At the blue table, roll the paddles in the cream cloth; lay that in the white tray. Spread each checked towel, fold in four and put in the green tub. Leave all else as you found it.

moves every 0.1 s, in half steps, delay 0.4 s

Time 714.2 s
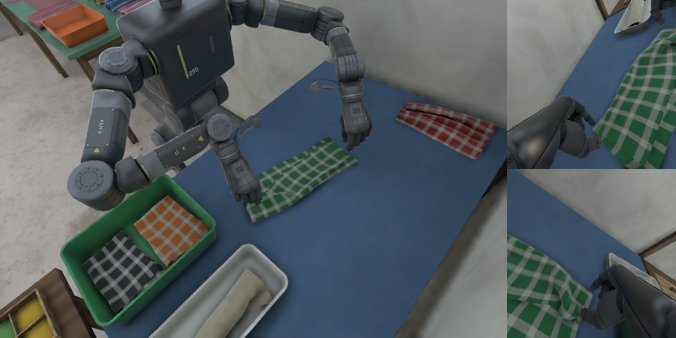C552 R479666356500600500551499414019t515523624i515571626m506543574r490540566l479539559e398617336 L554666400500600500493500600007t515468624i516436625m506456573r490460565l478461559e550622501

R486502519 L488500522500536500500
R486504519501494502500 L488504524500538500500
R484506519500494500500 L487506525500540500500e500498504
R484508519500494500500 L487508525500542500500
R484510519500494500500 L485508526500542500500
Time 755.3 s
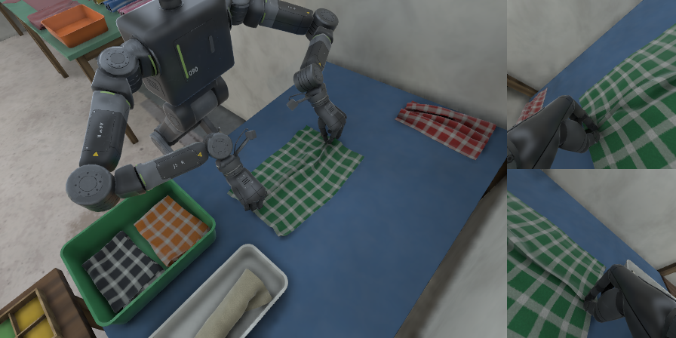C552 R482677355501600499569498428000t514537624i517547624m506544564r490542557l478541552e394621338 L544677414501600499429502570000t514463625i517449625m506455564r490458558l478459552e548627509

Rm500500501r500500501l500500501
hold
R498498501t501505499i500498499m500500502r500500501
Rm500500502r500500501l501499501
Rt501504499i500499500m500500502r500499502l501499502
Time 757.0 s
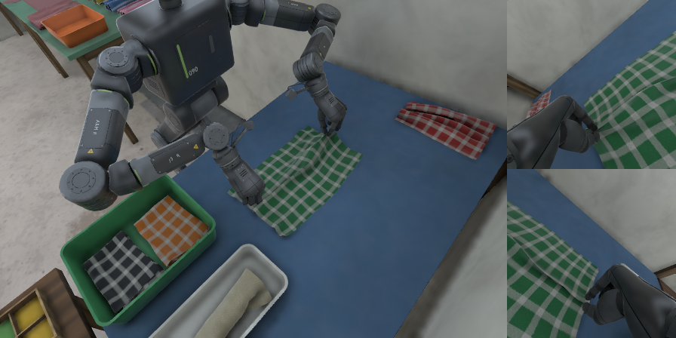C552 R482670356500600500570500428014t515525625i516565628m506543572r491540564l479539558e394618337 L543670415500600500429500570000t514463625i517449625m506455564r490457558l478459552e549624508

R504500498
R504500498i500499500
R504502498t500501500
R504506498
R504508498
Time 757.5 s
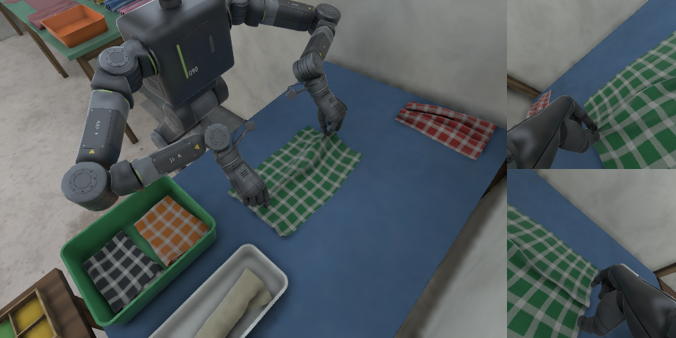C552 R483670355501600499569499428038t515510624i515583625m506544574r491540566l479539560e394619337 L543670415500600500429500570000t514463625i517449625m506455564r490457558l478459552e549624508

R504510498
R502512499
R500516500
R500518500e502502499
R500518500
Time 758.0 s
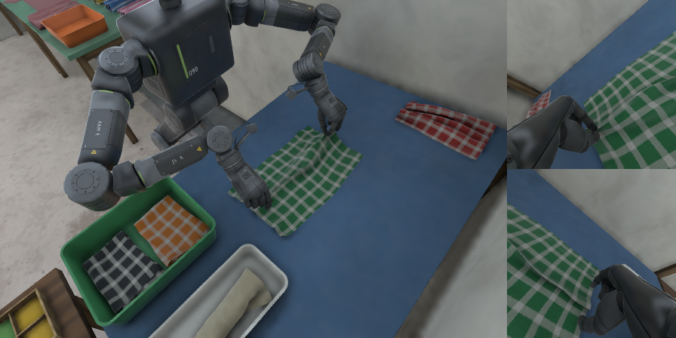C552 R484672354501600499569499428037t515511624i515583625m506544574r491540566l479539560e395619337 L543670415500600500429500570000t514463625i517449625m506455564r490457558l478459552e549624508

R498518501
R498518501
R498516501
R499512503
R499508503
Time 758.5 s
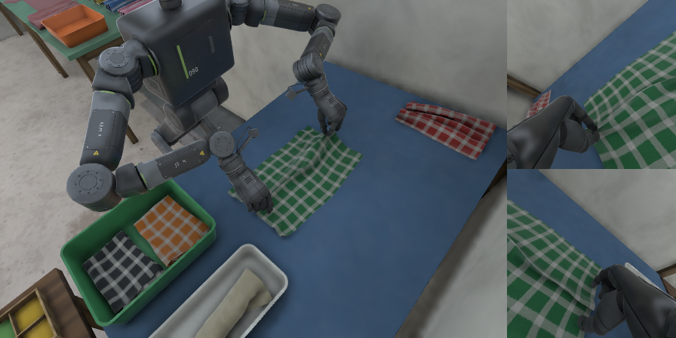C552 R484677354501600499569499428037t515511624i515583625m506544574r491540566l479539560e395621337 L543670415500600500429500570000t514463625i517449625m506455564r490457558l478459552e549624508

hold
R498502501
hold
hold
Rt501504500i500496500
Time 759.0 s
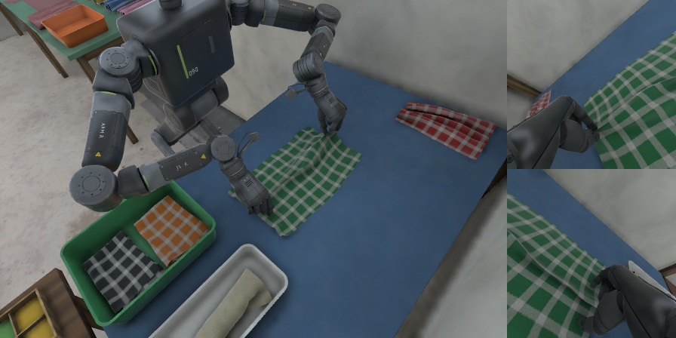C552 R484679354501600499569499428037t514511624i515583625m506544574r491540566l479539560e395622338 L543670415500600500429500570000t514463625i517449625m506455564r490457558l478459552e549624508

Rt501505500i500495500
Ri500495500
Ri500495500
Rt500504500i500495500
Rt500504500i500495500
Rt500505500i500495500
Ri500495500
Rt500505500i500495500
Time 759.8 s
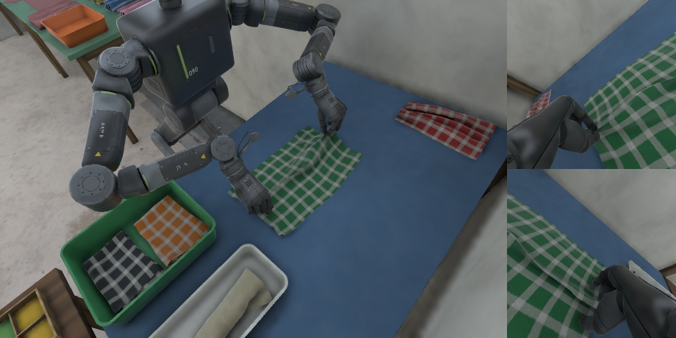C552 R484679354501600499569499428031t515514624i515576625m506544574r491540566l479539560e395622338 L543670415500600500429500570000t514463625i517449625m506455564r490457558l478459552e549624508

Ri500495500
Rt500505500i500494500
Rt500505500i500494500
Rt500505500i500494500
Rt500505500i500494500
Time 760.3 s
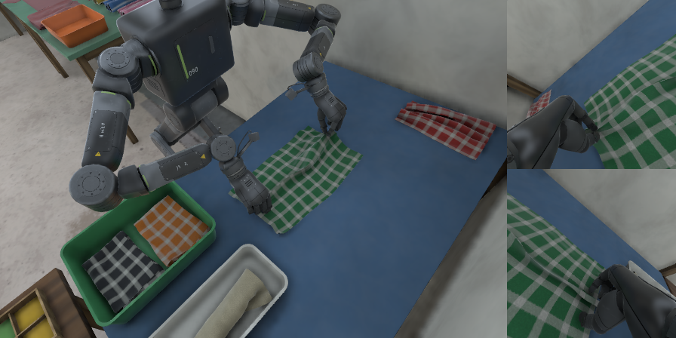C552 R484679354501600499569499428024t515518624i515569626m506544574r491540566l479539560e395622338 L543670415500600500429500570000t514463625i517449625m506455564r490457558l478459552e549624508

Rt500505500i500494500
R498502501t501505500i501493500
Rt500506500i501493500
Rt500506500i501493499
Rt500506500i501492498
